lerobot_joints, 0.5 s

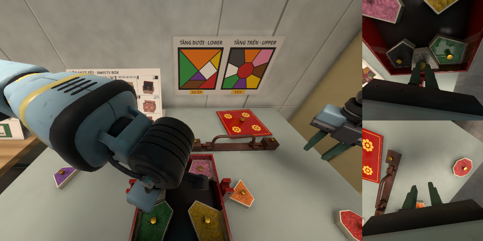R joints 142 76 -95 119 -79 100 -86, 417 -383 163, 0 0 -100, -78 -63 0, 29. L joints 140 16 -98 128 -79 94 -2, 338 78 113, 12 26 -96, -93 38 -1, 13. Torso joints 342. Base. Head 0 41. Camera 219 0 450, 75 0 -66, 0 -100 0
{"right_j1.pos": 141.7, "right_j2.pos": 76.1, "right_j3.pos": -94.9, "right_j4.pos": 118.6, "right_j5.pos": -78.7, "right_j6.pos": 100.4, "right_j7.pos": -85.7, "right_grip.pos": 26, "left_j1.pos": 139.8, "left_j2.pos": 16.2, "left_j3.pos": -97.6, "left_j4.pos": 128.5, "left_j5.pos": -78.6, "left_j6.pos": 94.2, "left_j7.pos": -2.3, "left_grip.pos": 11, "t1.pos": 342.5, "forward.pos": 0.0, "left.pos": 0.0, "turn_left.pos": 0.0, "pan.pos": 0.1, "tilt.pos": 41.5}

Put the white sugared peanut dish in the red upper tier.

{"right_j1.pos": 141.7, "right_j2.pos": 76.1, "right_j3.pos": -94.9, "right_j4.pos": 118.6, "right_j5.pos": -78.7, "right_j6.pos": 100.4, "right_j7.pos": -85.7, "right_grip.pos": 26, "left_j1.pos": 138.6, "left_j2.pos": 15.9, "left_j3.pos": -98.9, "left_j4.pos": 128.8, "left_j5.pos": -80.5, "left_j6.pos": 93.5, "left_j7.pos": -1.6, "left_grip.pos": 0, "t1.pos": 342.5, "forward.pos": -0.2, "left.pos": 0.0, "turn_left.pos": 0.0, "pan.pos": 0.1, "tilt.pos": 41.5}
